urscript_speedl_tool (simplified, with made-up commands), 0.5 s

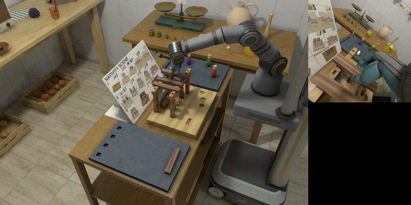R 67 831 1152, -20 98 -1, 45 10 89, 21, tips 13 22 105, 18 55 106, 4 56 105. Base. Camera 1052, -3 67 74, 100 5 0

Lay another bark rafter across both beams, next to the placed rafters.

speedl(in_tool([-0.004, 0.004, 0.021, -0.02, 0.00, -0.01]), a=5)
rq_move(235)
set_thumb([0.000, 0.000, 0.000])
set_index([0.000, 0.000, 0.000])
set_middle([0.000, 0.000, 0.000])
set_base([0.000, 0.000, 0.000])
